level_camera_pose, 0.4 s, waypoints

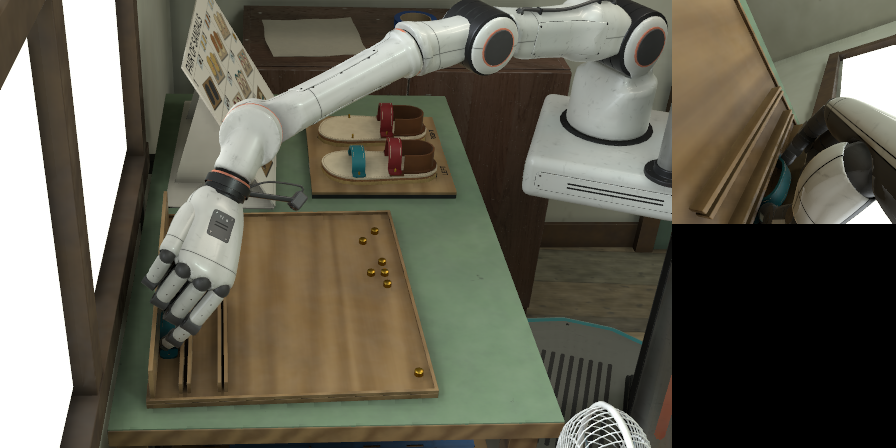R -195 888 1118, -53 85 -5, 10 0 -99, 35, tips 21 27 176, 21 106 178, 9 61 100, -14 57 89, -30 56 81. Base. Camera 923, 2 54 84, 100 -4 0
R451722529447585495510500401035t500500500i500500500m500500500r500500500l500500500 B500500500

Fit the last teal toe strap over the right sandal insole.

R451721530448585495510500401020t500506499i501494499m500500494r500501495l500501496
